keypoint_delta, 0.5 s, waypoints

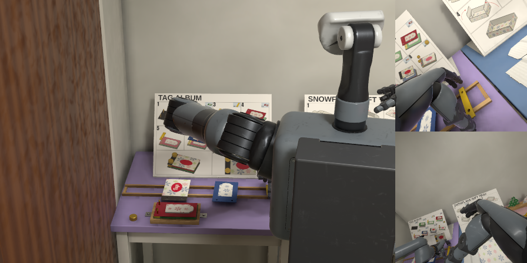R 496 574 1427, -80 50 33, 39 1 92, 96, tips 17 -13 122, 29 106 123, 6 107 125, -18 107 121. L 230 956 1627, 1 100 1, -6 1 -100, 88, tips 16 5 123, 28 -99 125, 6 -99 125, -13 -40 67. Base. Camera 1787, 0 42 91, 100 1 0

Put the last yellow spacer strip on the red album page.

R500500500 L500512500501499495500499504i500500500m500500500r500500500 B500500500
